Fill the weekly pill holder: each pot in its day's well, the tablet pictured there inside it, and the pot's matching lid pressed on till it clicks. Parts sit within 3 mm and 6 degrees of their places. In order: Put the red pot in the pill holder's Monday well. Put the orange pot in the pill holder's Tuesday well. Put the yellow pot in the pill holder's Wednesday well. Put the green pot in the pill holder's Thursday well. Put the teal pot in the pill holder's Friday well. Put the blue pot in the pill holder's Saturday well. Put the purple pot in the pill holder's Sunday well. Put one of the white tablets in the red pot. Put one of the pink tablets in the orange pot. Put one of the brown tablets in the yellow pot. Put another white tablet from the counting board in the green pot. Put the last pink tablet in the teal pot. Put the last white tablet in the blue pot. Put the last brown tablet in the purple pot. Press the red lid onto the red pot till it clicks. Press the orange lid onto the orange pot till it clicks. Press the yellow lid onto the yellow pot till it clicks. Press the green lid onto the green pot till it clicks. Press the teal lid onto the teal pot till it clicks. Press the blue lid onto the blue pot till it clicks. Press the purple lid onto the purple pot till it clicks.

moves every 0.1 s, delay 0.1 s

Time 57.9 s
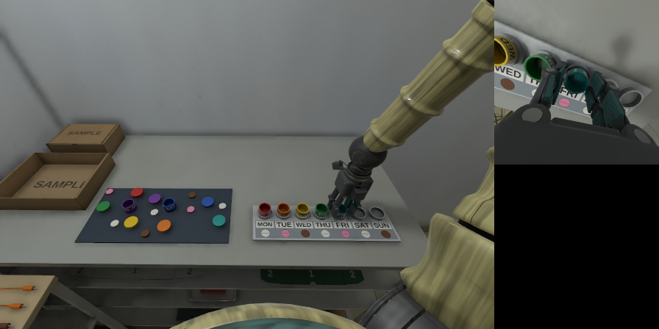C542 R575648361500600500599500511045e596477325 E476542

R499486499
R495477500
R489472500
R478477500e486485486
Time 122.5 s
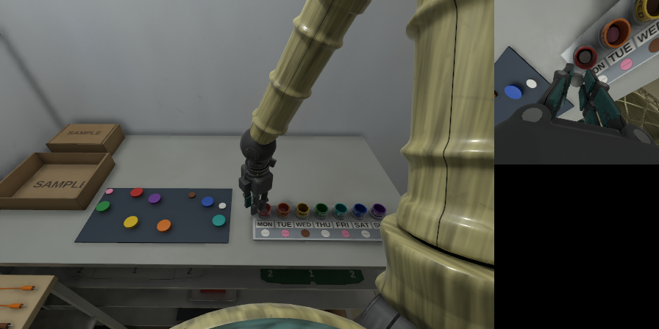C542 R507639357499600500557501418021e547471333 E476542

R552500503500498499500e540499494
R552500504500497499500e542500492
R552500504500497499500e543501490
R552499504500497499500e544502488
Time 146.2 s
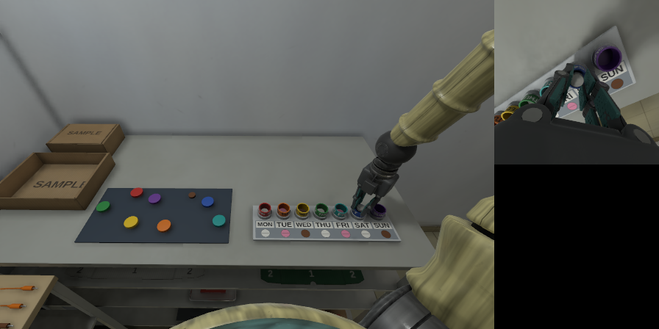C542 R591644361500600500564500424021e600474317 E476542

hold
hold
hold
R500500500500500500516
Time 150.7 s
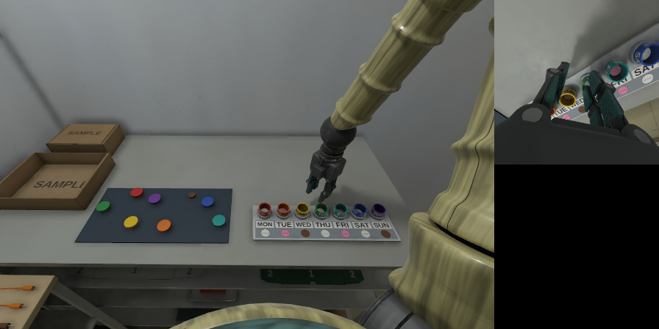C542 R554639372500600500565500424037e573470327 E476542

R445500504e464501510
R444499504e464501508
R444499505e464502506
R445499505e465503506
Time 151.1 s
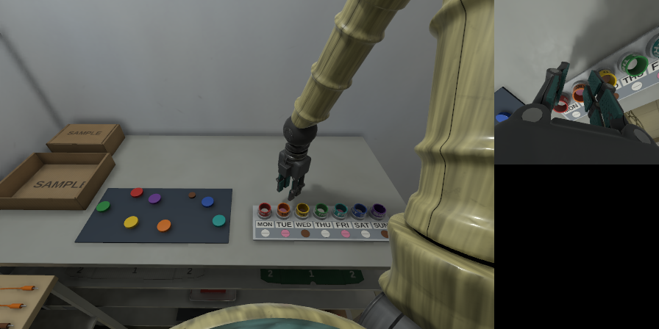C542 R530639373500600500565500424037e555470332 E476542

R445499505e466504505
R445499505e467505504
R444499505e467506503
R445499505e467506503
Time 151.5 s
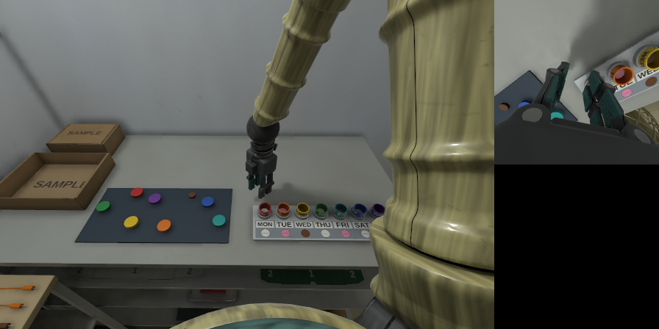C542 R506639375500600500565500424037e538472333 E476542

R445499506e467507503
R445500506e468508502
R444500505e469509501
R444500505501500500500e469510501
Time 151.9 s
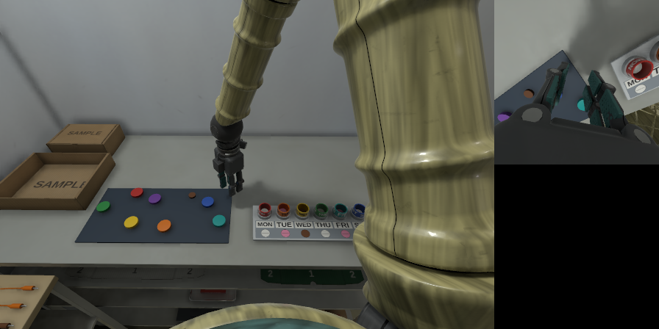C542 R482639377500600500564500424037e522475334 E476542

R445500505e468511501
R449504505e468513502
R453507505
R462512504
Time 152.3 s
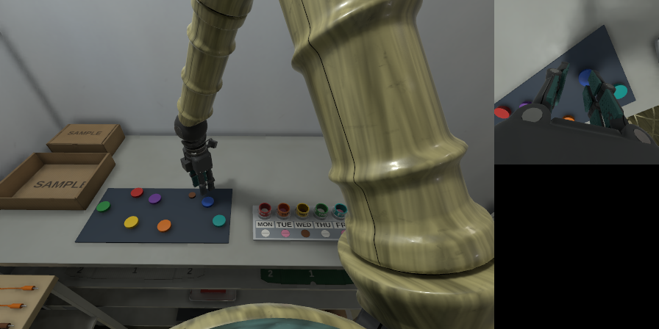C542 R458641379501600500564500424037e507480334 E476542

R472514503
R485513501
R494511501
R499506500
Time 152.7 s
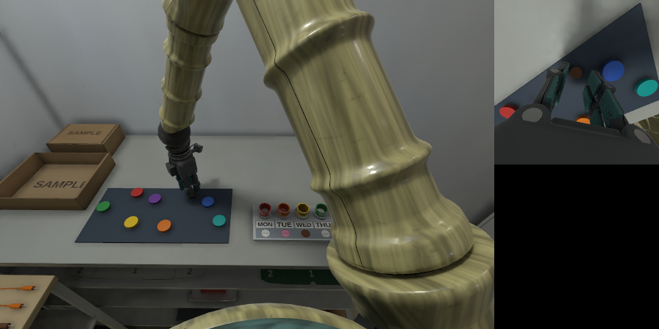C542 R448647379500600500565500424037e497487336 E476542

hold
hold
hold
R500500500
R500504501
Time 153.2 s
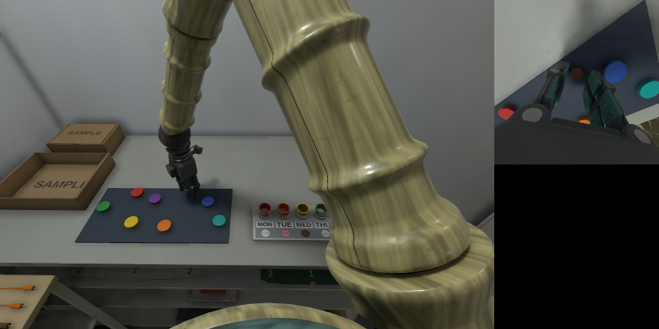C542 R448647379500600500565500424037e496488336 E476542

R501511501
R502514501
R501512501
R500507500
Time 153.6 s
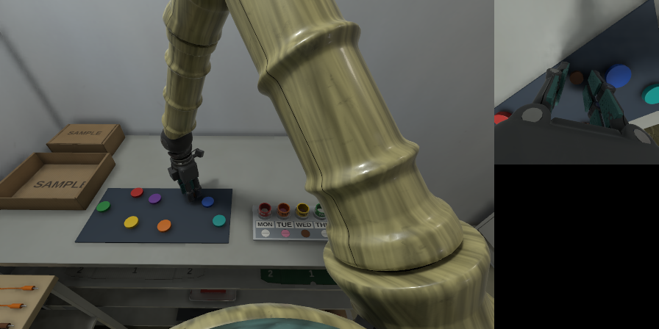C542 R448652380500600500564500424037e495490338 E476542

R500503499
hold
R500500500500500500481
hold
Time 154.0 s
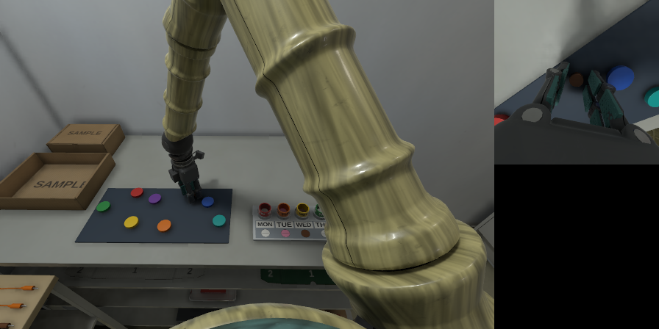C542 R448653380500600500564500424037e494491339 E476542

hold
hold
R500498500
R500491500500500500496
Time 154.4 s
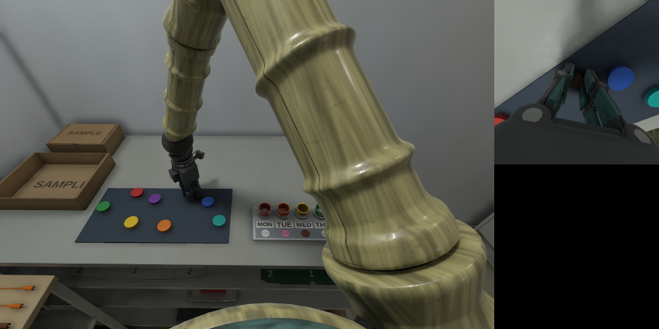C542 R448653380500600500564500424021e494491339 E476542

R503481499
R513471497e523479491
R525468496e532475490
R539477495
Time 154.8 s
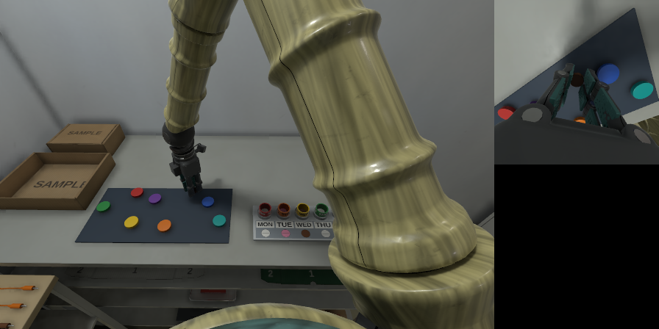C542 R452644379500600501565501424021e499486336 E476542

R548489494
R551496493
R552499493
R553500493
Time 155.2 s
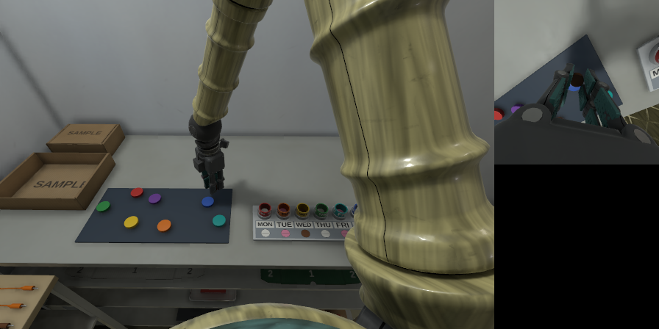C542 R473639377499600501565501424021e514477333 E476542

R553501493e534492501
R552500493e536493500
R553500493e533493498
R552500493e532493497
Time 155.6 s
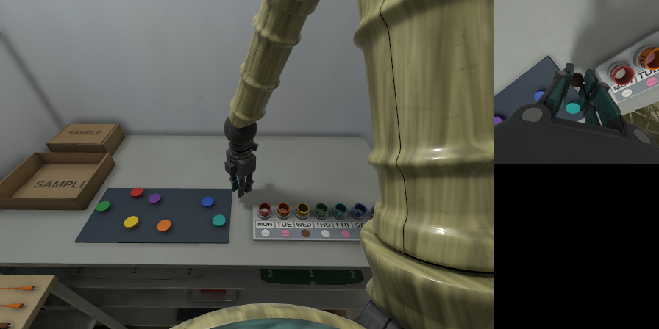C542 R496639374499600501565501424021e529473333 E476542

R552500493e532494497
R552500494e532495495
R552500493e533496495
R552500493e533496494
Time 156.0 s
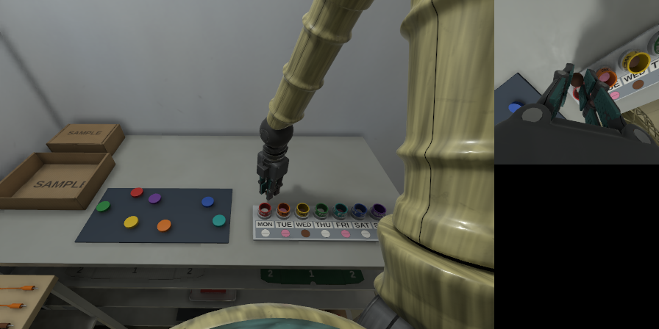C542 R519639372499600501564501424021e545471332 E476542

R552500493e533497493
R552500493e534498492
R553500494e534498491
R553499494499500499500e535499490
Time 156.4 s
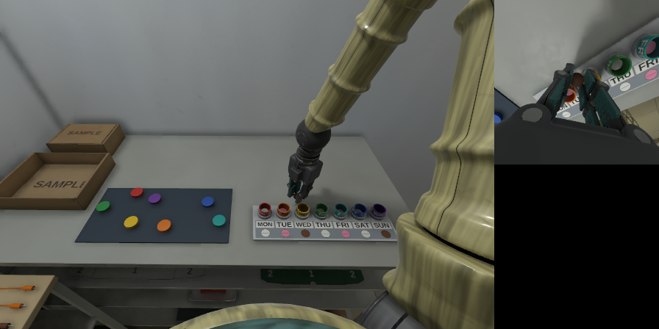C542 R542639369499600501565501424021e562470329 E476542

R552499493
R552500493500500499500
R553500494
R553499495
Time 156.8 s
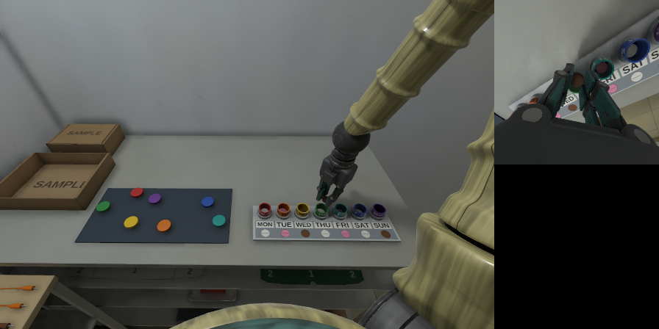C542 R566639366499600500565501424021e579470324 E476542

R553499495e538504481
R552500494500500499500
R551501493e529504484
R546501495e514502491
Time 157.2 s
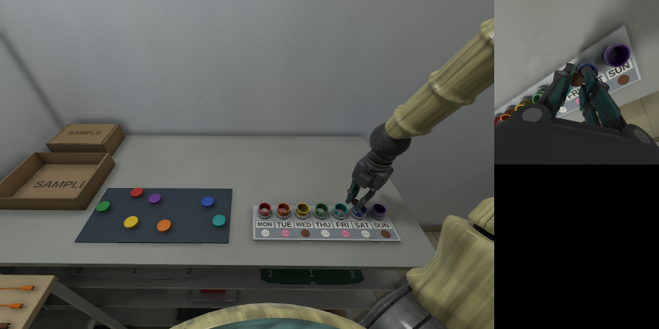C542 R588640363499600500565501424021e597472315 E476542

R539501497e504501497
R530502498e499501501
R522504498e498502505
R512507499e498503509
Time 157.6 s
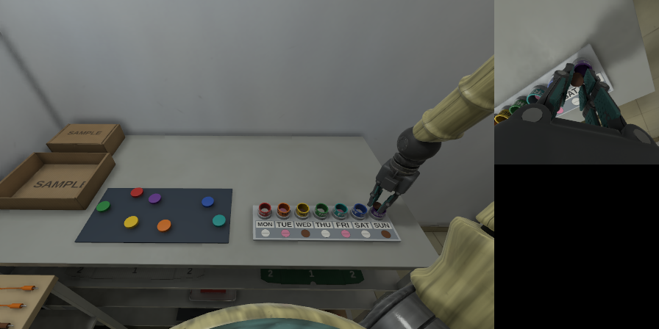C542 R604641362499600500565501424021e603473312 E476542

R503508500e498504510
R500505500e498503507
Re499501502
hold
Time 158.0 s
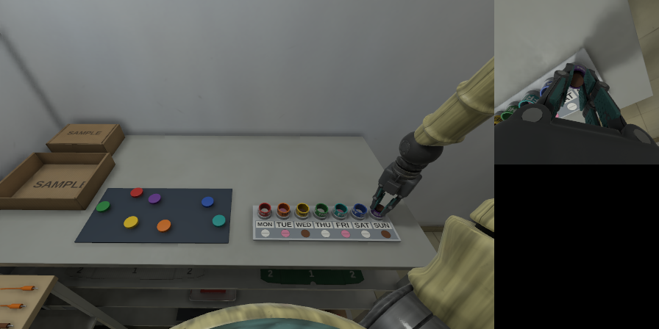C542 R606644361500600500565500424021e603474315 E476542

R499499500
hold
hold
R500500500500500500516
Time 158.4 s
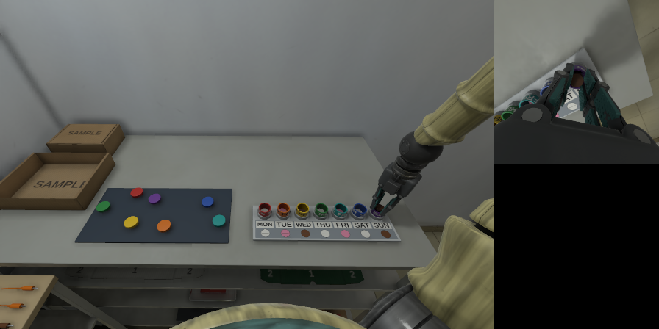C542 R606644361500600500565500424021e603474315 E476542

hold
hold
hold
R499498499
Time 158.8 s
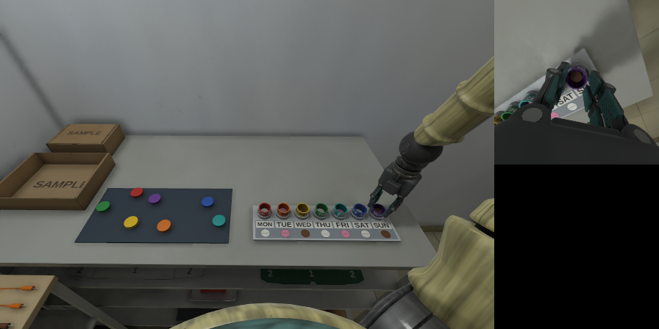C542 R606644361500600500565500424037e603475316 E476542

R499494499
R499490500
R500490500
R500493499e496496496
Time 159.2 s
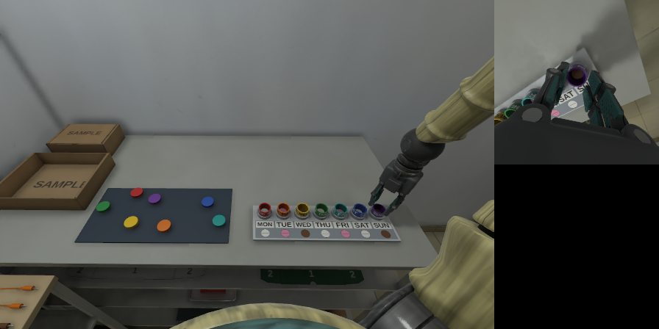C542 R606641362500600500565500424037e602473314 E476542

Re496497499
R499499500
hold
R500499500
hold
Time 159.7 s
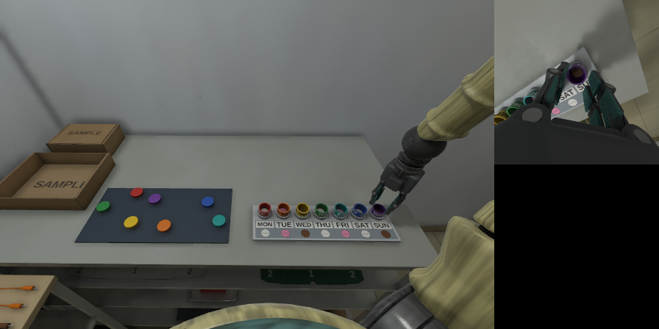C542 R606640361500600500565500424037e601472312 E476542

hold
R499502506
R498504513
R498507518
R499511517
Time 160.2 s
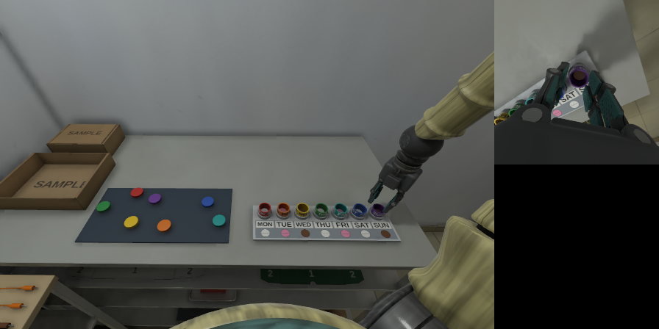C542 R606640364500600500565500424037e601473315 E476542

R499515510
R500516504
R500513500
R500509499
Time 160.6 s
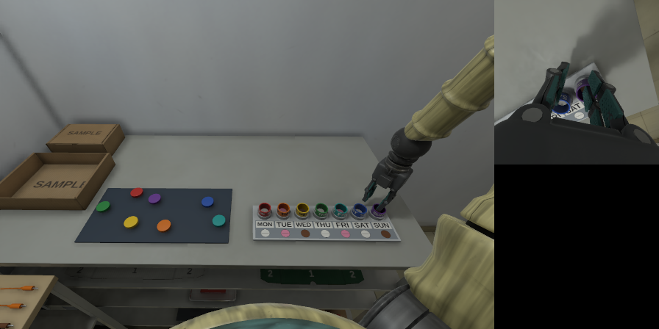C542 R605647369500600500565500424037e601478322 E476542

R499504499
R499501500
R499501500
R498501499
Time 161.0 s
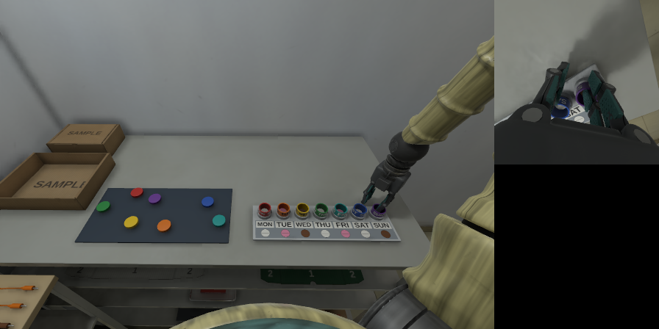C542 R606649369500600500565500424037e602479325 E476542

hold
hold
hold
hold
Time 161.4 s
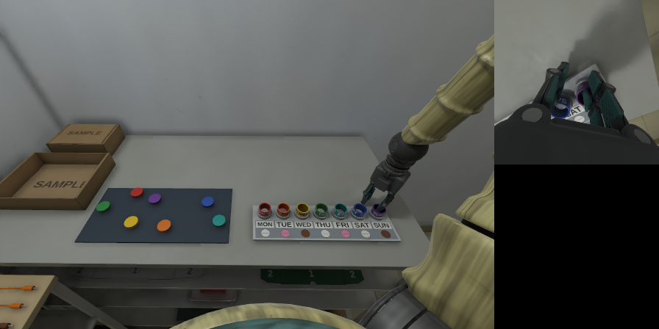C542 R605649369500600500565500424037e601479325 E476542

R499500499
R498492499
R497483500
R490478500500499500500
R479479500500498500500
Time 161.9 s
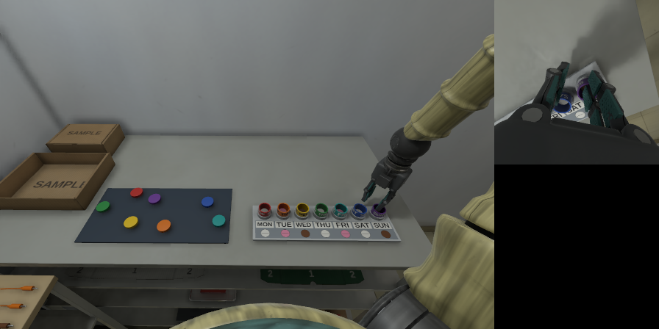C542 R604644369500600500565500424037e600477321 E476542

R464486502500497500500
R453493504500496500500
R448498504500495500500e469494511
R447499504500495500500
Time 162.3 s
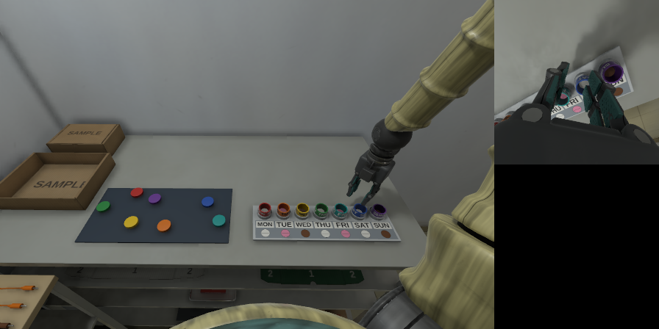C542 R588639370500600500569500427037e590471321 E476542

R447499503500495501500
R447499504500494501500
R446499504500494501500
R446500504500494501500
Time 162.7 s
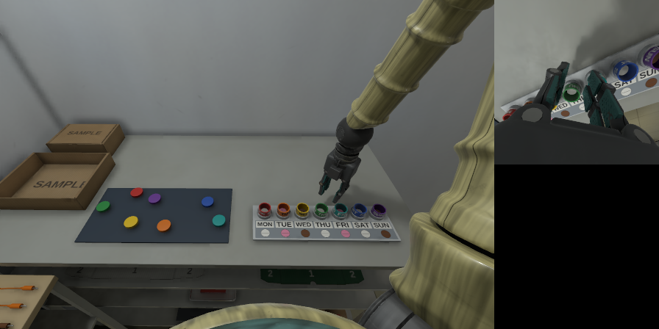C542 R564639371500600500574500433037e574470326 E476542

R447499504501494501500
R447499504501494501517e470500507
R446499504500494501500e471501507
R447499504500494501500e470502506
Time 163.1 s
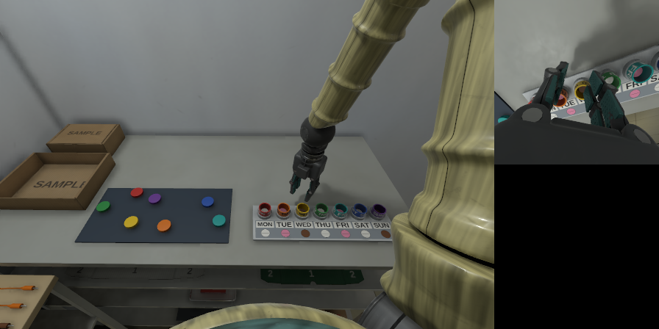C542 R541639373500600500580500440049e558469330 E476542

R447500504500494501500e469503505
R446499505500494501500e470504504
R446499505500494501500e470504504
R446499504500494501500e471505503
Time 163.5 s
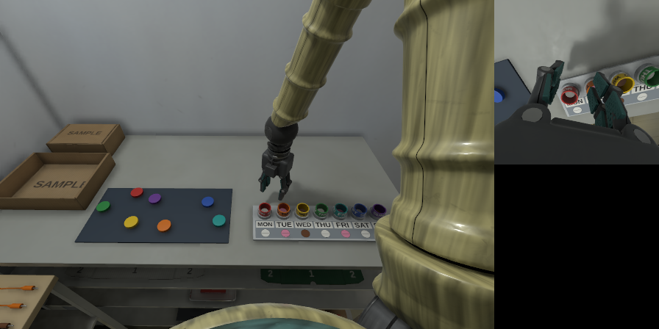C542 R518639374500600500585500448054e542470332 E476542

R446499504500494501500e471506503
R447500504500494501500e472507503
R447499505501495501500e472507503
R446499505501495501500e473508502
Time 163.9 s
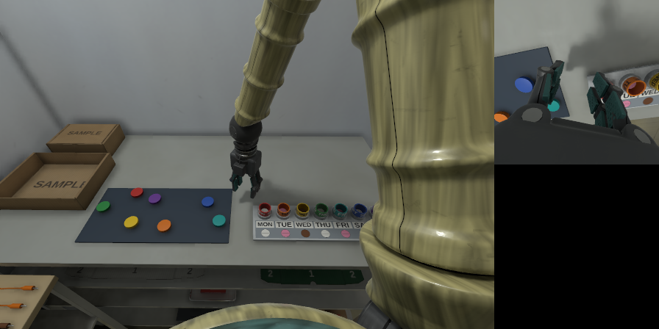C542 R494639375500600500590500456054e528473332 E476542

R446499505500494501500
R447500504500494500500
R447500505500494500500
R446499504500494501500
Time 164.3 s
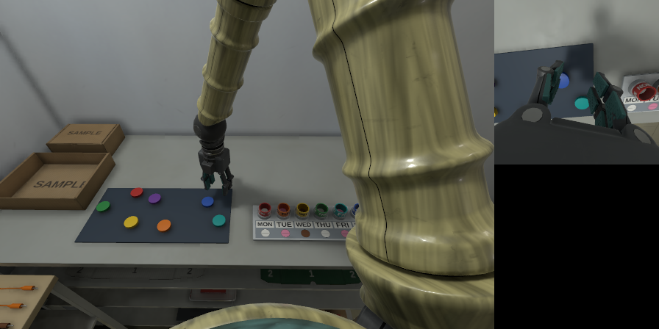C542 R471639377501600500593499463054e514476332 E476542

R447499504500494501500
R448499504500494501500e476513503
R447500504500494501500e476514504
R447500504501494501500e475515503
